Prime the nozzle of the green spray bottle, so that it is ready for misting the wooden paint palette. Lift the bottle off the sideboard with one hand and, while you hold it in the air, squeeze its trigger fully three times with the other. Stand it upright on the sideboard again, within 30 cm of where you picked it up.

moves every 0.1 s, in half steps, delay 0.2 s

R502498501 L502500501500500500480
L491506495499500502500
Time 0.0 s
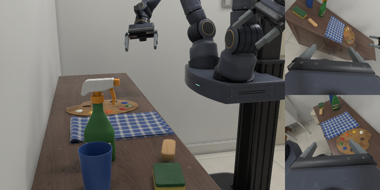C516 R496540569495563422401509513110e541451654 L577522488424565499465460585110e592444548

L476516485496502503500
L454530472493506505500
L435542460488506510500
L425548454487506511500
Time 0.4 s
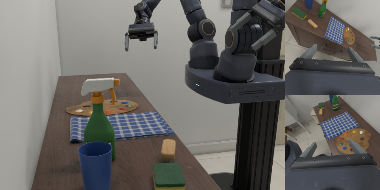C516 R496540569495563422401509513110e542451654 L573524486423564499467461586097e593444547

L418550453486508511500
L418552453486508511500
L416554450486506511500
L418552450486506511500
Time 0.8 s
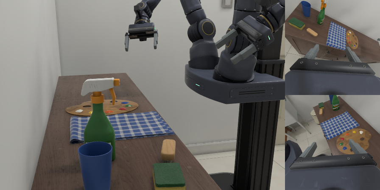C516 R496540569495563422401509513110e542451654 L557535476419558499475467591090e598444533

R502500501 L418552450486506511500
L418554450486508511500
L418554450485508512500
L419552451485506512500
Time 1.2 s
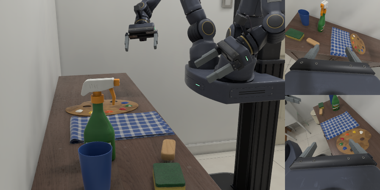C516 R496540569495563422401509513110e542451654 L539546465414551498483475595090e600449510

L416552450486506511500e479566401
L418550450486506511500e476570411
L419550451486506513500
L417552452485508512500
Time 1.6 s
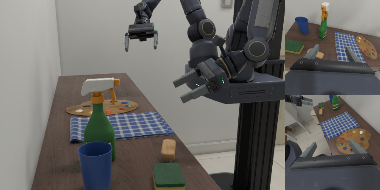C516 R496540568495563422401509513110e541451654 L521558455410544499490483598090e595461487

L419552451486508511500
L418550453486506511500
L422548455486506511500
L434542461488506510500
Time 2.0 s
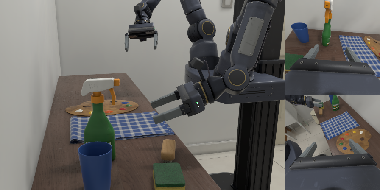C516 R496540568495563422401509513110e542451654 L503570445407537501498492600090e587477471

L452530471492504507500
L473516482
L489504494496500503500
L500498500
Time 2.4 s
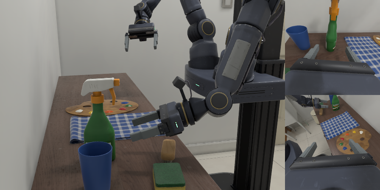C516 R496540568495563422401509513110e542451654 L490578437405531502502499600090e579493463

hold
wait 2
L501496503
L503494504
hold
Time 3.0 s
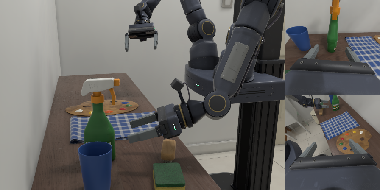C516 R496540568495563422401509513110e542451654 L489578436405531502502500600090e579494463

hold
L499498502
L482502500
L464508499
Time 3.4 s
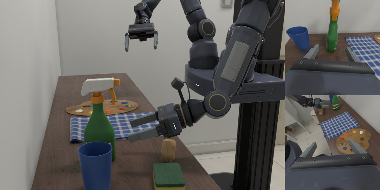C516 R496540568495563422401509513110e542451654 L490578437405531502502500600090e579494463

L445514498
L432516501501500498500
L427514502
L431512503
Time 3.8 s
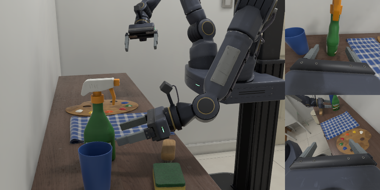C516 R496540568495563422401509513110e542451654 L481580436405531502502500600090e575498462

L443510502
L458508503
L476504503
hold
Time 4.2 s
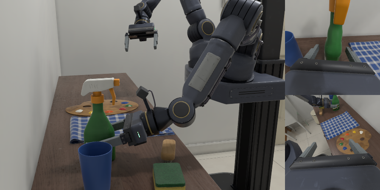C516 R496540568495563422401509513110e542451654 L467583436405531502502499600090e566504463

L502496501
hold
L502496501500500500460
L501498503500500500460
L501498503499500502460
hold
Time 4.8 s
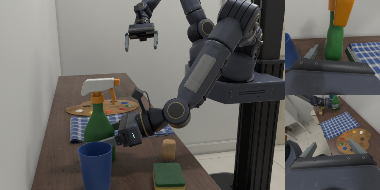C516 R496540568495563422401509513110e542451654 L465584436405531502502499600090e564506463

L504496502500500500460
L502496501500500500465
hold
L501498503
